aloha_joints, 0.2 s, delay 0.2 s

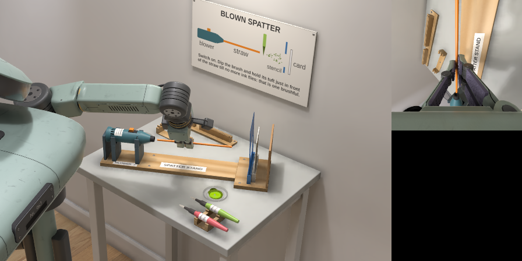R joints -26 103 75 114 107 100 -1, 724 -224 92, 58 5 -82, -81 -8 -58, 5. Torso joints 522. Base. Camera -648 -603 956, 84 21 -50, 26 -97 2
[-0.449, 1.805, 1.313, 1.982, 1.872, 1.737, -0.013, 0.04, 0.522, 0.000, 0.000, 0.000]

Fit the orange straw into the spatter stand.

[-0.472, 1.810, 1.312, 1.997, 1.867, 1.744, 0.001, 0.05, 0.522, 0.000, 0.000, 0.000]
